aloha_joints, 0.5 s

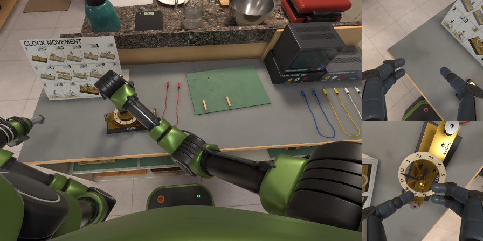R joints -48 32 80 -11 -74 -162, 517 235 128, -3 1 -100, -87 -50 2, 28, tips 0 -23 129, 12 22 130, -12 22 131. L joints 59 3 132 49 -106 91, 388 536 214, 39 38 -84, 70 -71 0, 67, tips 0 43 145, 12 -41 147, -12 -41 147. Torso joints 617. Base. Camera 96 -2 802, 44 -3 -90, -7 -100 0
[1.023, 0.052, 2.307, 0.856, -1.852, 1.585, 0.53, 0.000, 0.043, 0.145, 0.012, -0.041, 0.147, -0.012, -0.041, 0.147, -0.832, 0.560, 1.389, -0.186, -1.291, -2.832, 0.22, 0.000, -0.023, 0.129, 0.012, 0.022, 0.130, -0.012, 0.022, 0.131, 0.617, 0.000, 0.000, 0.000]

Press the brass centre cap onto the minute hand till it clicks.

[1.023, 0.053, 2.306, 0.856, -1.851, 1.585, 0.53, 0.000, 0.042, 0.145, 0.012, -0.041, 0.146, -0.012, -0.041, 0.146, -0.861, 0.181, 2.049, -0.246, -1.177, -2.804, 0.22, 0.000, -0.023, 0.129, 0.012, 0.023, 0.130, -0.012, 0.022, 0.131, 0.617, 0.000, 0.000, 0.000]
